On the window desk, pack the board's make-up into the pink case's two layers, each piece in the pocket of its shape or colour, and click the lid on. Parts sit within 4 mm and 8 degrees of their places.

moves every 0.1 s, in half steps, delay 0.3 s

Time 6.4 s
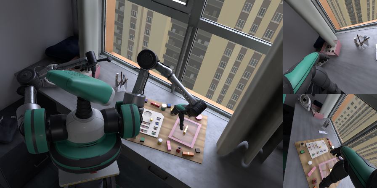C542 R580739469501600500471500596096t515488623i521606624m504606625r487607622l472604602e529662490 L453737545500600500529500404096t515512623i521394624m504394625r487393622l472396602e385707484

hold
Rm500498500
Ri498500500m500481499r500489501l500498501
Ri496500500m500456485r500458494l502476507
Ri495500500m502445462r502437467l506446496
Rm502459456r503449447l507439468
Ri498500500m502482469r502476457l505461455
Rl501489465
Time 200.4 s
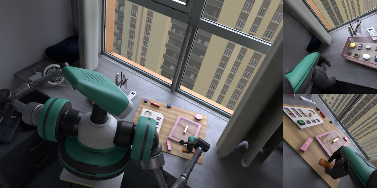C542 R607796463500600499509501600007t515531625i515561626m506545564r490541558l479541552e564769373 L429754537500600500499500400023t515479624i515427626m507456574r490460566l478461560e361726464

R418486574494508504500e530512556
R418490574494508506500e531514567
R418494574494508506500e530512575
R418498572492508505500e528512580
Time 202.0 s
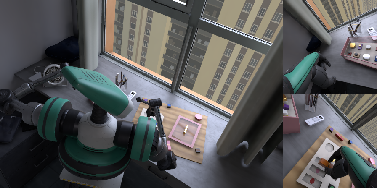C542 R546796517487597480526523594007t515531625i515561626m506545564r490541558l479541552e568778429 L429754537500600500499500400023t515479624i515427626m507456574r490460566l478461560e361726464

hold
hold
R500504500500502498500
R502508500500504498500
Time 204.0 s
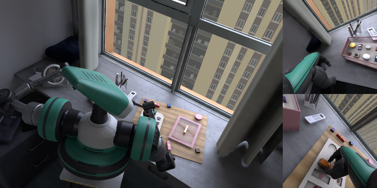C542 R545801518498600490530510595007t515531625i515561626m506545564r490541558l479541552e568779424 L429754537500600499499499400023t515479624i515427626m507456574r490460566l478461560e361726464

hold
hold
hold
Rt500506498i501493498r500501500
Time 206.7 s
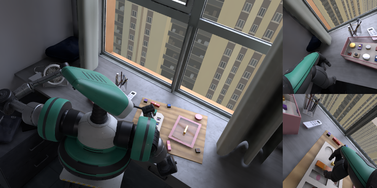C542 R547796520501600499527500596022t515521625i515573625m506543574r490540566l479539559e570778422 L429754537500600500499500400023t515479624i515427626m507456574r490460566l478461560e361726464

R582490579502482502500
R584494581502482502500
R584498581502482500500
R584502583502482500500
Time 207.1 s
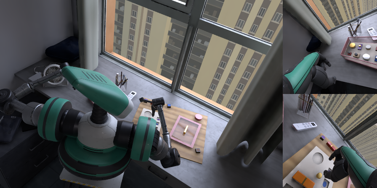C542 R562793535500600499516501599022t515521625i515573625m506543574r490540566l479539559e574772433 L429754537500600500499500400023t515479624i515427626m507456574r490460566l478461560e361726464

R582506581502482500500
R576512574502482500500
R567516565502484500500
R550522550502488498500
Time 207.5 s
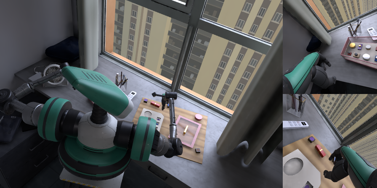C542 R578793551500600499503501600022t515521625i515573625m506543574r490540566l479539559e577764446 L429754537500600500499500400023t515479624i515427626m507456574r490460566l478461560e361726464

R532524533502494498500
R515518515
hold
hold
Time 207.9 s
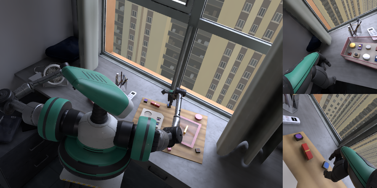C542 R589797562500600499494501600022t515521625i515573625m506543574r490540566l479539559e575756457 L429754537500600500499500400023t515479624i515427626m507456574r490460566l478461560e361726464

hold
R498514502502498500500
R498526504
R498532502
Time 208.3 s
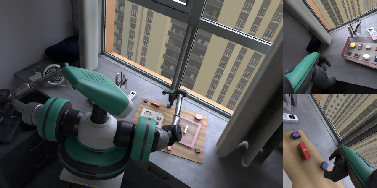C542 R589798563500600500494500600022t515521625i515573625m506543574r490540566l479539559e575756457 L429754537500600500499500400023t515479624i515427626m507456574r490460566l478461560e361726464

R498528500
R500518500
R500508500
hold
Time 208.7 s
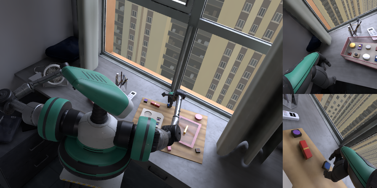C542 R589804563500600500493500600022t515521625i515573625m506543574r490540566l479539559e574757457 L429754537500600499499500400023t515479624i515427626m507456574r490460566l478461560e361726464

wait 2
Rt500506500i500496500
hold
R500498498i500496500
Rt500505500i500496500
R500498500t500505500i500496500
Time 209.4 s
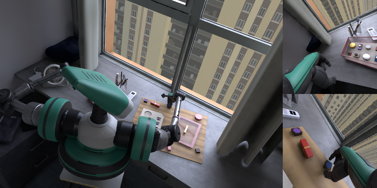C542 R589805563500600500493500600019t515524625i515572625m506543574r490540566l479539559e573757458 L429754537500600500499500400023t515479624i515427626m507456574r490460566l478461560e361726464

Rt500505500i500496500
Rt500501500i500499500
Rt501504499i501495499m500500499r500500499l500500499
Rt501506498i501493498m500500497r500500497l500500497
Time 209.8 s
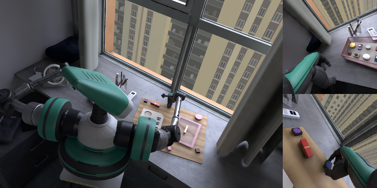C542 R589804563500600500493500600011t515529625i515568625m506543574r490540566l479539559e573757457 L429754537500600500499500400023t515479624i515427626m507456574r490460566l478461560e361726464

Rt501507498i501492498
Rt500507498m500500497r500500497
Rm500500497r500500497l501501498
Rm500500497l501501498
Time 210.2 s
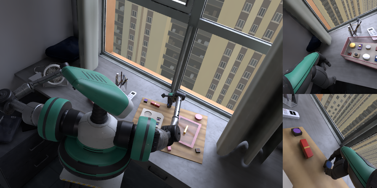C542 R589804563500600500493500600010t515530625i515567625m507543572r490540564l479539557e573757457 L429754537500600500499500400023t515479624i515427626m507456574r490460566l478461560e361726464

Rm500500497r500501497l500501498
hold
Rm500501498l500501498
Rm500501498r499501499
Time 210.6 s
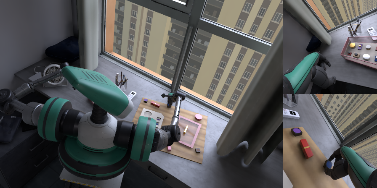C542 R589804563500600500493500600010t515530624i515567625m507543567r491541560l479540554e573757457 L429754537500600500499500400023t515479624i515427626m507456574r490460566l478461560e361726464

hold
R500492500
R500478500
R498464496
R495462488500502500500
R486466473500506500500
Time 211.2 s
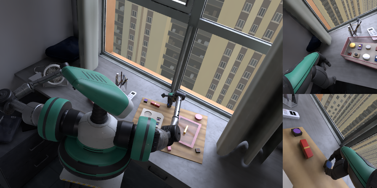C542 R589803563500600500493500600010t515530624i515567625m507544565r490541559l479541553e574757457 L429754537500600499499499400023t515479624i515427626m507456574r490460566l478461560e361726464

R474474452500510500500
R463480431500514500500
R454486416498518500500
R449490408498520500500
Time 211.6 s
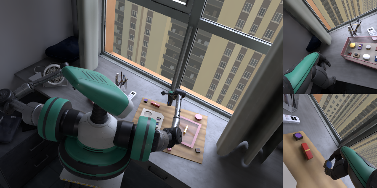C542 R586796558500600501497499600010t515530624i515567625m507544565r490541559l479541553e576760451 L429754537500600499499499400023t515479624i515427626m507456574r490460566l478461560e361726464

R447496404498522500500
R447502404498522500500
R447504406498522502500
R451510412498520502500
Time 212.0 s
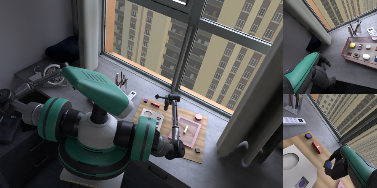C542 R577794540501600501511499599010t515530624i515567625m507544565r490541559l479541553e579768434 L429754537500600499499499400023t515479624i515427626m507456574r490460566l478461560e361726464

R458514423498516500500
R468520441498512500500
R481524462498508500500
R491522481
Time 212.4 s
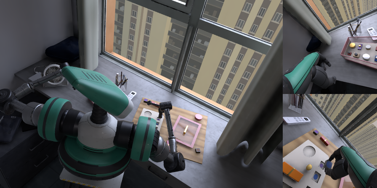C542 R567795523501600501524499597010t515530624i515567625m507544565r490541559l479541553e578773419 L429754537500600499499499400023t515479624i515427626m507456574r490460566l478461560e361726464

R496512494
hold
hold
R500500500
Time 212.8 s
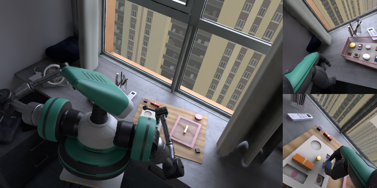C542 R565799518501600501528499596010t515530624i515567625m507544565r490541559l479541553e577774414 L429754537500600500499500400023t515479624i515427626m507456574r490460566l478461560e361726464

R500502500
R500506498500502500500
R500512496
R500514496500502500500
R500514498
R498510500
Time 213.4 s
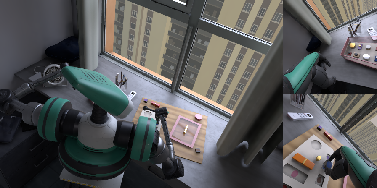C542 R565800517501600500529500596010t515530624i515567625m507544565r490541559l479541553e576774413 L429754537500600500499500400023t515479624i515427626m507456574r490460566l478461560e361726464

R498508500
R500506500
hold
hold
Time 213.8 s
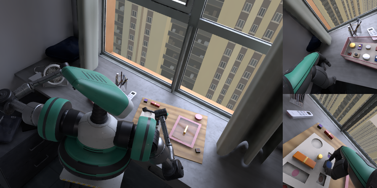C542 R565803517501600500529500596010t515530624i515567625m507544565r490541559l479541553e576775413 L429754537500600500499500400023t515479624i515427626m507456574r490460566l478461560e361726464

Rt501503499i500497499
Rt500499500i500499500
Ri500501500
Rt500498500i500501500
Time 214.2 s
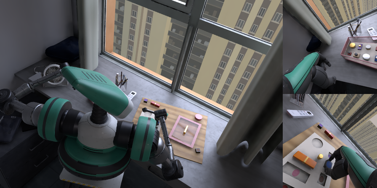C542 R565803517501600500529500596011t515530624i515567625m507544565r490541559l479541553e576775413 L429754537500600500499500400023t515479624i515427626m507456574r490460566l478461560e361726464

Rt500497500i500502500
Rt500496500i500503500
Rt500491500i500506500m500499503r500500502l500499502
Rt500491500i500507500m500500506l500499504
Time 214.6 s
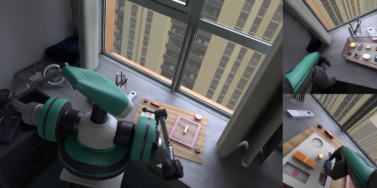C542 R565803517501600500529500596013t515528624i515569625m507544565r490541559l479541553e576775413 L429754537500600500499500400023t515479624i515427626m507456574r490460566l478461560e361726464

Rt500491500i500507500m500500506
Rm500500505r500500502l500500503
Rt500498500m500500503r500500502
Rt500502500r500500502l500500502
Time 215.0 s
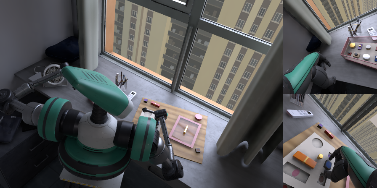C542 R565803517501600500529500596025t515520624i515575625m507544570r490541561l478540556e576775412 L429754537500600500499500400023t515479624i515427626m507456574r490460566l478461560e361726464

Rt500503501m500500501r500500502
Ri500500501r500500502
R500492500t500502500r500500502l501499501
R500480500t500500499r500499502
R497468510t500502499i500498499
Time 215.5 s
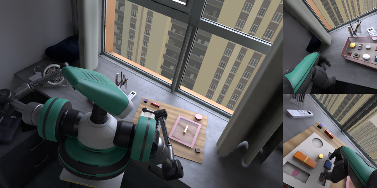C542 R565803517501600500529499596026t515519624i515577625m507544574r490541564l478540558e576775412 L429754537500600500499500400023t515479624i515427626m507456574r490460566l478461560e361726464

R492466523t500506499i500493499m500500499r500500499l500500499
R484470545500500502500t500501500i500497499m500500501r500500501l501500500
R479476569t500503500i500495500m500500499r500500499l500500499
R473482586t500497501i500501501m500500501r500500501l500500501
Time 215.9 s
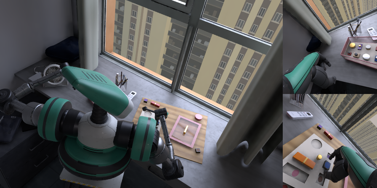C542 R564799518501600500529499596023t515521624i515575625m507544574r490540566l479539559e576775416 L429754537500600500499500400023t515479624i515427626m507456574r490460566l478461560e361726464

R470486596
R468490600r500500501
R468494602
R468500600
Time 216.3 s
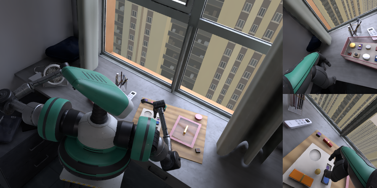C542 R560795532500600500529500596020t515523624i515572626m507544574r490540565l478539559e571774433 L429754537500600500499500400023t515479624i515427626m507456574r490460566l478461560e361726464

R468504600
R468506596502500500500
R471510588
R479516569
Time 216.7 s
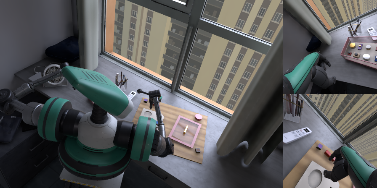C542 R553794553500600499529501596022t515521625i515573626m507544574r490540566l478539560e563769452 L429754537500600500499500400023t515479624i515427626m507456574r490460566l478461560e361726464

R486522547502500500500e481476535
R492520525e497484518
R497510512
hold
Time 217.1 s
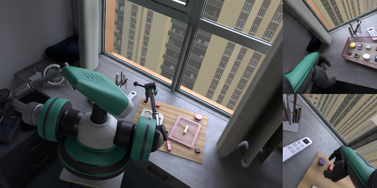C542 R548796569500600499528501596022t515521625i515573626m507544574r490540566l478539560e556762463 L429754537500600500499500400023t515479624i515427626m507456574r490460566l478461560e361726464

hold
hold
R498512498502496500500
R496524498502494500500
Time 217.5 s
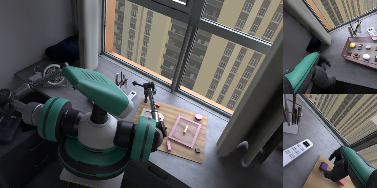C542 R547798571500600500528500596022t515521625i515573626m507544574r490540566l478539560e556761464 L429754537500600500499500400023t515479624i515427626m507456574r490460566l478461560e361726464

R496532498500496500500
R496528500
R498520500
hold
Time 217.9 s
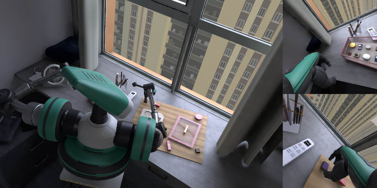C542 R546801571500600501526499597022t515521625i515573626m507544574r490540566l478539560e556762463 L429754537500600500499500400023t515479624i515427626m507456574r490460566l478461560e361726464

hold
hold
hold
Rt500504500i500495500
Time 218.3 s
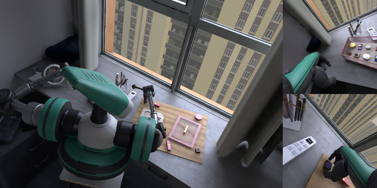C542 R546804571500600500526500597022t515521625i515573626m507544574r490540566l478539560e555763463 L429754537500600500499500400023t515479624i515427626m507456574r490460566l478461560e361726464

Rt500506500i500493500
Rt500506500i500492500
Rt500505500i500492500
Rt500505500i501492500
Rt500503499i500495498
Rt500507498i501492497m500500498r500500498l501500498
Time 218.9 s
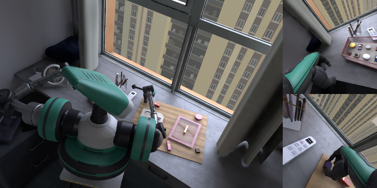C542 R546804571500600500526500597013t515527625i515566626m507544574r490540566l478539560e555763463 L429754537500600500499500400023t515479624i515427626m507456574r490460566l478461560e361726464

Rm500500497r500500497
Rt501510498i501492498l501500497
Rt501509498m500500497r500500497
Rm500500497r500500497l500500498
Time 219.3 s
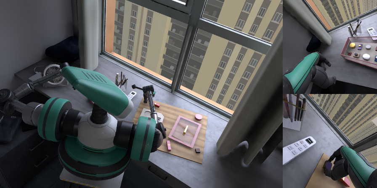C542 R546804571500600500526500597012t515527625i515563625m507544573r490540564l479539558e555763463 L429754537500600500499500400023t515479624i515427626m507456574r490460566l478461560e361726464

hold
Rm500500497r500500497l500500498
hold
Rm500500497r500501498l500501498
hold
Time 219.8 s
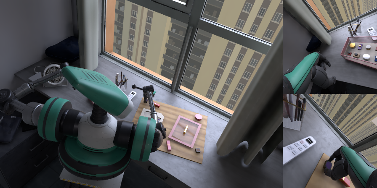C542 R546804571500600500526500597011t515527624i515564626m507544567r490540559l479539554e555763463 L429754537500600500499500400023t515479624i515427626m507456574r490460566l478461560e361726464

R500496498
R500482500
R500470498
R502464494500494500500
R507470487500486500500
R512476479500478500500
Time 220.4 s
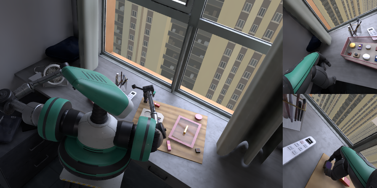C542 R546802571500600500526500597011t515527624i515564626m507544566r490541559l478540553e556762463 L429754537500600499499499400023t515479624i515427626m507456574r490460566l478461560e361726464

R516484471500470500500
R517488465500464500500
R519490463500462502500
R519492463500462502500
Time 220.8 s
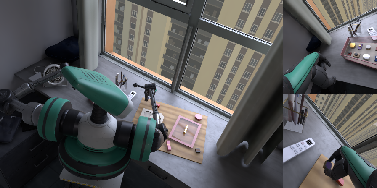C542 R548797568500600501515499599011t515527624i515564626m507544566r490541559l478540553e561763460 L429754537500600499499499400023t515479624i515427626m507456574r490460566l478461560e361726464

R519494463498462502500
R519496461498460500500
R521496462500460500500
R521496462500460500500
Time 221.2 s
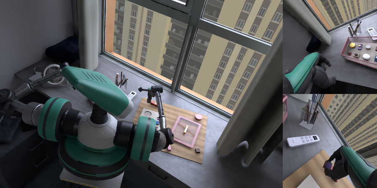C542 R551795561500600501489499599011t515527624i515564626m507544566r490541559l478540553e568764454 L429754537500600499499499400023t515479624i515427626m507456574r490460566l478461560e360726464

R519496463500462502500
R519498463498462502500
R519500463498462500500
R519500461500460500500
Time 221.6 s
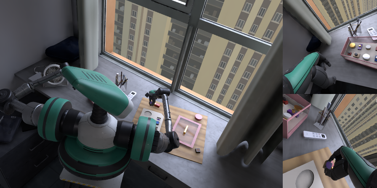C542 R555794553500600501462499592011t515527624i515564626m507544566r490541559l478540553e574764449 L429754537500600499499500400023t515479624i515427626m507456574r490460566l478461560e360726464

R519500461500460502500
R521500462498462502500
R519502463498462500500
R519502463500462500500
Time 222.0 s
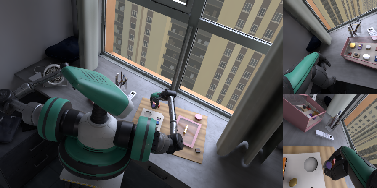C542 R559795545500600501439499579011t515527624i515564626m507544566r490541559l478540553e579762445 L429754537500600499499499400023t515479624i515427626m507456574r490460566l478461560e361726464

R519504463500460500500
R521504462498462500500
R519506463498462500500
R517508465498464500500
